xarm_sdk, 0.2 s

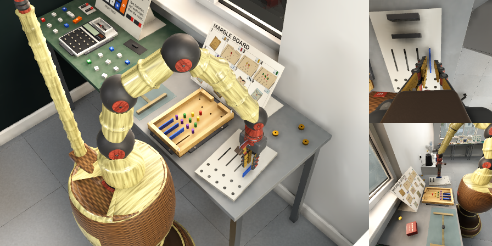R 428 -278 65, 0 1 -100, 5 -100 -1, 20. Camera -386 -840 1499, 42 48 -77, 71 -70 -5
arm.set_servo_cartesian([427.6, -278.0, 65.4, -179.7, -0.2, 3.0])
arm.set_gripper_position(129)

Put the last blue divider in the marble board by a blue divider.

arm.set_servo_cartesian([427.0, -278.0, 61.4, -180.0, -0.3, 3.0])
